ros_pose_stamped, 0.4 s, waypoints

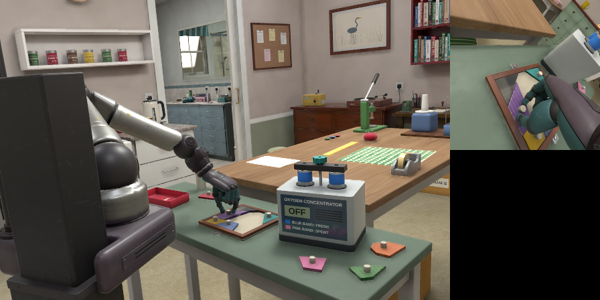R 482 -69 31, 0 0 -100, 17 -99 0, 9, tips 14 31 124, 15 65 125, 7 44 67, -10 41 60, -22 41 54. Camera -578 -569 451, 89 41 -19, 41 -91 -8
pose: {position: {x: 0.4818, y: -0.0685, z: 0.0312}, orientation: {x: -0.996, y: -0.087, z: 0.000, w: 0.000}}
gripper: {position: 0.0087}
thumb: {thumb_x: 0.0145, thumb_y: 0.0309, thumb_z: 0.1241}
index: {index_x: 0.0149, index_y: 0.0651, index_z: 0.1254}
middle: {middle_x: 0.0067, middle_y: 0.0441, middle_z: 0.0673}
ring: {ring_x: -0.0102, ring_y: 0.0412, ring_z: 0.0604}
little: {little_x: -0.0219, little_y: 0.0408, little_z: 0.0544}

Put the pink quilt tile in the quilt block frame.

pose: {position: {x: 0.4652, y: -0.0813, z: 0.0734}, orientation: {x: -0.996, y: -0.089, z: 0.000, w: 0.000}}
gripper: {position: 0.0120}
thumb: {thumb_x: 0.0145, thumb_y: 0.0285, thumb_z: 0.1241}
index: {index_x: 0.0153, index_y: 0.0661, index_z: 0.1252}
middle: {middle_x: 0.0063, middle_y: 0.0441, middle_z: 0.0702}
ring: {ring_x: -0.0102, ring_y: 0.0416, ring_z: 0.0645}
little: {little_x: -0.0208, little_y: 0.0396, little_z: 0.0585}
